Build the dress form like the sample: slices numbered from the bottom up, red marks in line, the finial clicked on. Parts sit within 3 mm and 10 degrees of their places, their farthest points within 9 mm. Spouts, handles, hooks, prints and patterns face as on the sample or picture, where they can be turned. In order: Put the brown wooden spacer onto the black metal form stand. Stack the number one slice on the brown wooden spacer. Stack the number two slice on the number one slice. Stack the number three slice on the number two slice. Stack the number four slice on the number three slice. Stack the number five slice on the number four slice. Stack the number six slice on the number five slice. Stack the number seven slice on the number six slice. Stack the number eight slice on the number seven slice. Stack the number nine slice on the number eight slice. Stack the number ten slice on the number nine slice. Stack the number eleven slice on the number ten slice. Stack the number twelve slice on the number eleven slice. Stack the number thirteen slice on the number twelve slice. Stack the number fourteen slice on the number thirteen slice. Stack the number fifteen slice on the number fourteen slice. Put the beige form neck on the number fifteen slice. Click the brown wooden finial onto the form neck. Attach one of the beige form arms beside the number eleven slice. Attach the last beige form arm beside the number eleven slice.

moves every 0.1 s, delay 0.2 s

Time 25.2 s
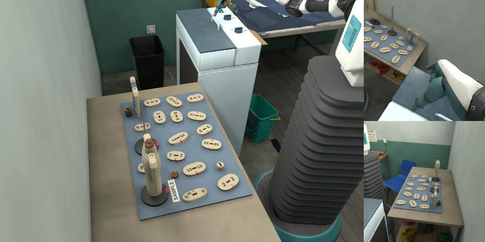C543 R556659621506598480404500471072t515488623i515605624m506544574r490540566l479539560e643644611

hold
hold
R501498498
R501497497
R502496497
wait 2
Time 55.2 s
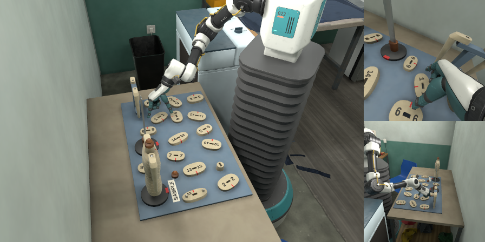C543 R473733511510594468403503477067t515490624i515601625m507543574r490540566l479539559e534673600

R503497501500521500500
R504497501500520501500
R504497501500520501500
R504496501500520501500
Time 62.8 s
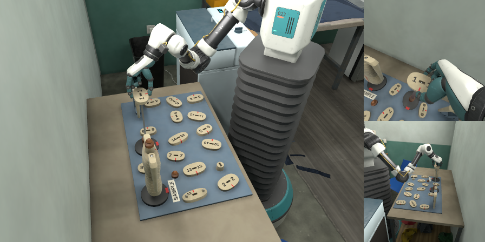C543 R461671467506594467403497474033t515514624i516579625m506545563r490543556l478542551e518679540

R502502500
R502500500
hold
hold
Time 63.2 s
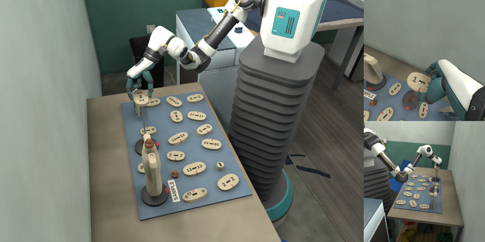C543 R461673467506594467403497474033t515514624i516579625m506545563r490543556l478542551e518679541

R502507500
R502517500
R501532500
R501542500
R501550500
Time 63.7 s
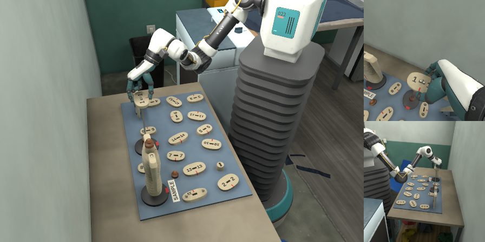C543 R461676467506594467403497474033t515514624i516579625m506545563r490543556l478542551e520681542

R502552500
R502553500
R502553500
R501552500
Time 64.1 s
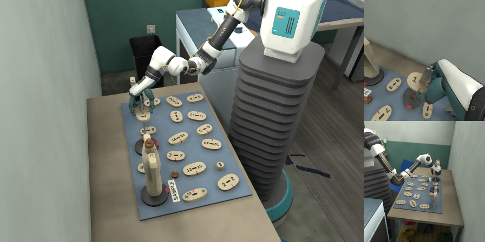C543 R461695467507594467403498474033t515514624i516579625m506545563r490543556l478542551e527686547

R501549501
R502539501t502515498
R501527500
R501517500
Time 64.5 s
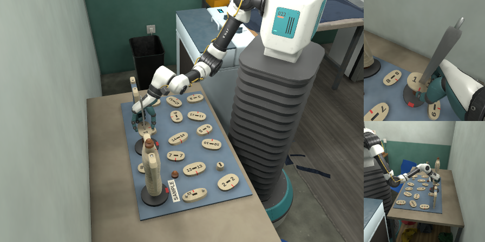C543 R461717467507594467404498474033t515514624i516579625m506545563r490543556l478542551e534690549

R501511500
R501504500
hold
R501499500
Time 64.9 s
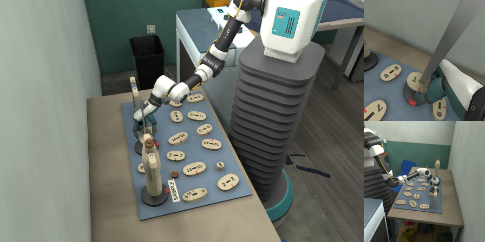C543 R461726467507594467403498474033t516514624i516579625m506545563r490543556l478542551e537691549

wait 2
R501498500t500508499i500492499
R501497501t499500500i500499500
R500492504t500498500i500502500
R500488508500502500500t500499500i500501500
R500485514500506500500t500498500i500502500
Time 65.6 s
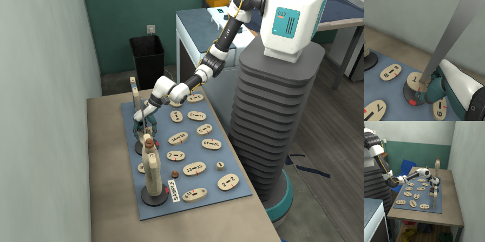C543 R461726467506594467403497474034t516514624i515580625m506545563r490543556l478542551e537691549

R501487517500510500500t500495500i500505500m500500501r500499501l500500501
R503492515500515500500t500493500i500507500m500499505r500498504l500499503
R505497511500518500500i500505500m500498507
R507500507501520500500t499497500m500498508r500499507l501498505
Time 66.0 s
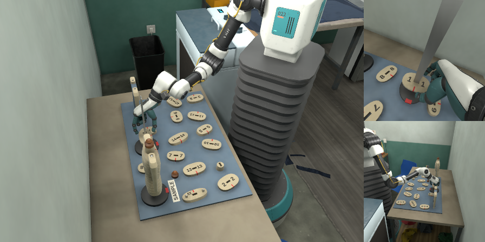C543 R461722472504594466402498481038t516511624i515583625m506545563r490543556l478542551e536691553

R507501506501520500500m500500506r500499505l500500503
R507501506501520500500m500500504r500499504l500500503
R507500508500520499500r500500502l500500502
R507499509500520499500m500500501r500500502
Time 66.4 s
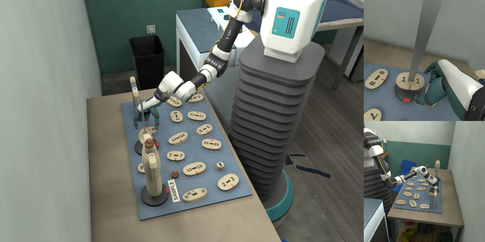C543 R462722476496594467400498507045t515505624i515588625m506543572r490540563l478540556e542693550

R506499509500520500500l501500501
R506499509500520500500m500500501l501500501
R507499509500520500500
R507500509500520500500
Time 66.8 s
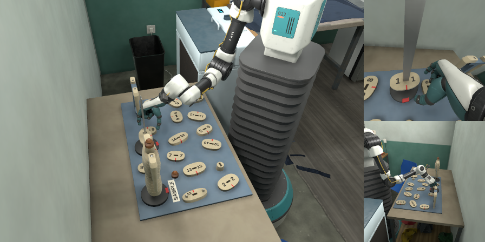C543 R464722479487594469406499534046t515505624i515588625m506543574r490540565l478540558e546694546

R507501508500519500500l500499501
R507500507500519500500
R508500507500520500500
R508500507500520500500
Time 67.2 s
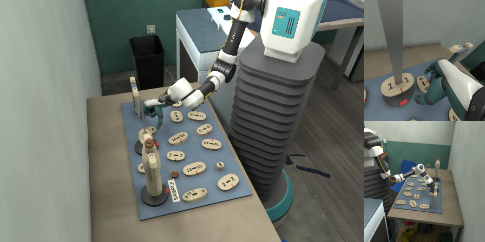C543 R466722483479594473419499558045t515505624i515588625m506543574r490540566l479539559e549694541

R508500507500519499500
R507499507500519500500
R507499507500519500500
R507500507500518500500
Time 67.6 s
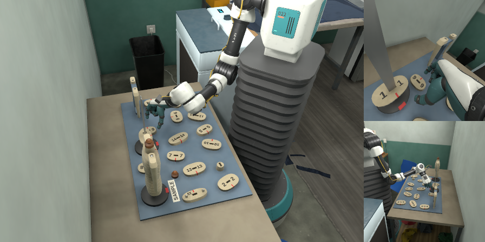C543 R469723486473594479437499578045t515505624i515588625m506543574r490540566l478539559e551693536

R507502506500516500500
R505503504500512500500
R504504503500507500500
R502503502500503500500
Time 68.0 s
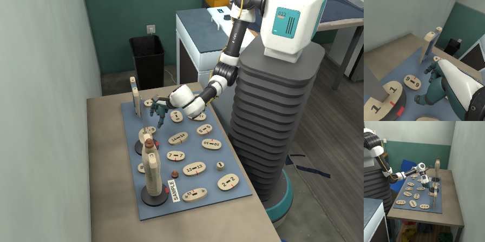C543 R471724489469594486458499591045t515505624i515588625m506543574r490540566l478539559e550692531

hold
hold
hold
B500503502
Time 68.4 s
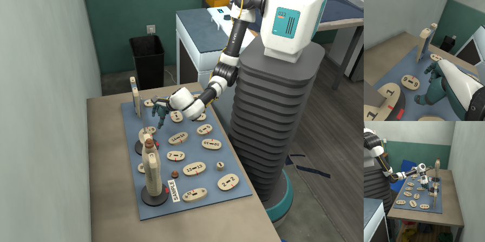C543 R472725490468594488464499593045t515505624i515588625m506543574r490540566l478539559e550692531

B501512507
B503524514
B504537522
B504548528
R503498498500501500500 B505558533
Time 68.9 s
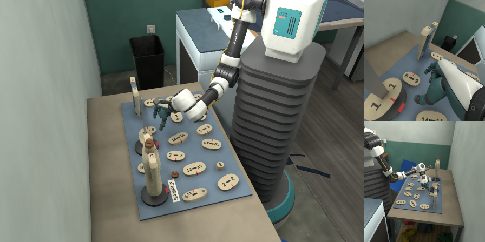C543 R475726486469594487462500593045t515505624i515588625m506543574r490540566l478539559e554692526

R503498499 B505562536
B505565539
B505566539
B505564538
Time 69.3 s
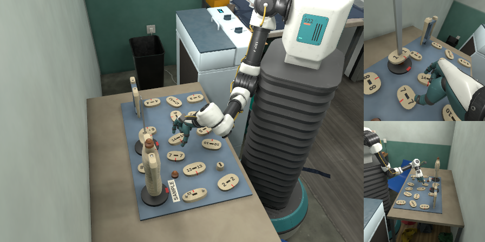C543 R500725460470594485455500589045t515505624i515588625m506543574r490540566l478539559e573692508

B505559535
B504551531
B504542525
B503530518
